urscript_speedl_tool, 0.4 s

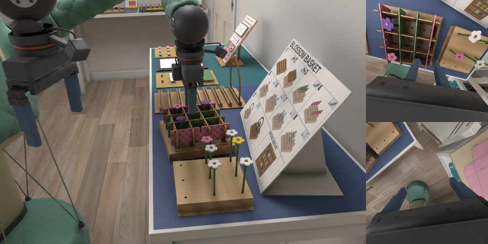R -224 250 468, 0 100 0, -26 0 -97, 110. L 10 362 745, -1 100 1, 15 1 -99, 36. Camera 516, -1 48 87, 100 3 0

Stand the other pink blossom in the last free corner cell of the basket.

speedl(in_tool([-0.001, 0.000, -0.001, 0.00, 0.00, 0.00]), a=5) # right
rq_move(0) # right
speedl(in_tool([0.043, 0.183, 0.013, 0.00, 0.02, 0.10]), a=5) # left
rq_move(171) # left
